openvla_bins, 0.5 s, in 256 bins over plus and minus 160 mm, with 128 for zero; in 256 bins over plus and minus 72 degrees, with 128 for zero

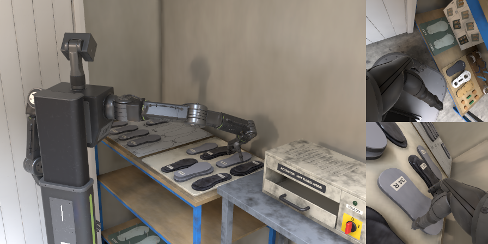R 254 166 2166, 13 88 46, -61 -29 74, 55, tips 13 -7 104, 13 86 105, 6 36 62, -8 34 56, -18 33 50. L -438 543 2303, 83 56 -10, 22 -48 -85, 81, tips 13 10 103, 18 -89 104, 3 -90 105, -10 -90 102, -24 -88 86. Base. Camera 1804, 0 -93 -36

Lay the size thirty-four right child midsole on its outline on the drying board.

128 138 132 128 128 128 140 128 134 129 128 123 129 128 128 128 128 128 128 128 128 128 128 128 128 128 128 128 255 128 128 128 128 128 128 128 128 128 128 128 128 128 128 128 128 128 128
